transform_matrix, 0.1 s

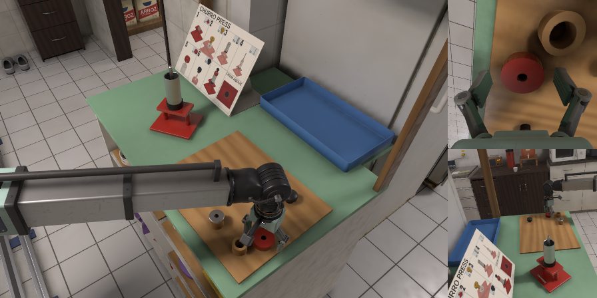R 776 -339 28, 0 0 -100, -35 94 0, 87. Base. Camera 415 -660 833, 41 58 -71, 81 -58 0
matrix: -0.936 -0.352 -0.001 0.776 -0.352 0.936 -0.002 -0.339 0.002 -0.001 -1.000 0.028; gripper: 0.087
base: 0.000 0.000 0.000

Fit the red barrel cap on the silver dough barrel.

matrix: -0.936 -0.352 0.000 0.776 -0.352 0.936 -0.002 -0.339 0.001 -0.002 -1.000 0.025
